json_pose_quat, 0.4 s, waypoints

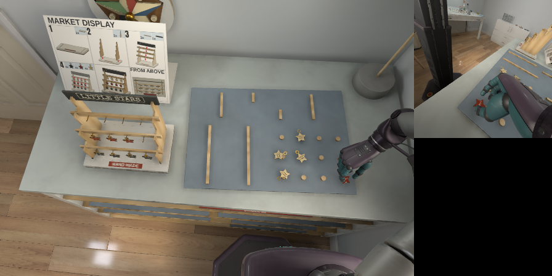R 403 -176 53, -33 -8 -94, -29 96 2, 14, tips 14 26 125, 15 67 126, 6 43 74, -10 40 66, -21 39 60. Base. Camera 122 230 988, 38 7 -92, 9 -100 -4
{"arm": {"position": [0.403, -0.176, 0.053], "rotation": [0.172, 0.148, -0.974, 0.015], "gripper": 0.014, "thumb": [0.014, 0.026, 0.125], "index": [0.015, 0.067, 0.126], "middle": [0.006, 0.043, 0.074], "ring": [-0.010, 0.040, 0.066], "little": [-0.021, 0.039, 0.060]}, "base": [0.000, 0.000, 0.000]}

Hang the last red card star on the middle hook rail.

{"arm": {"position": [0.404, -0.177, 0.040], "rotation": [0.173, 0.148, -0.974, 0.019], "thumb": [0.015, 0.027, 0.125], "ring": [-0.010, 0.040, 0.065]}}
